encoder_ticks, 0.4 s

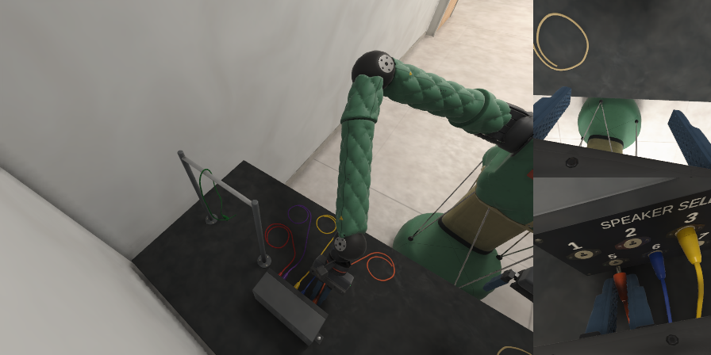R joints -56 141 35 99 71 -28 64, 938 -286 32, 63 12 -77, 18 -98 0, 13. L joints 100 35 -83 116 103 -97 82, 640 41 184, 0 0 -100, 0 -100 0, 110. Torso joints 488. Base. Camera 1134 -226 849, -37 -50 -79, -76 65 -5
1412,3657,2449,3179,2852,1731,2781,13,3190,2451,1099,3370,3217,939,2982,110,488,0,0,2048

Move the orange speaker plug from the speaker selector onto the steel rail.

1418,3648,2447,3197,2839,1725,2792,0,3189,2451,1099,3368,3216,939,2981,110,488,0,0,2048
